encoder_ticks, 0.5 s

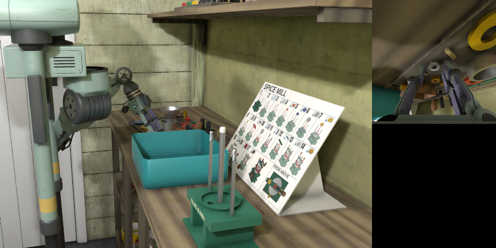R joints -119 56 62 125 -90 -103 37, 493 309 35, 45 -22 -86, 56 82 8, 39. Torso joints 596. Base. Camera 194 -1147 448, 28 93 -25, 96 -28 1
696,2687,2758,3466,1030,876,2470,39,596,0,0,2048

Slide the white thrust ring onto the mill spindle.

696,2685,2759,3466,1033,875,2471,15,597,0,0,2048
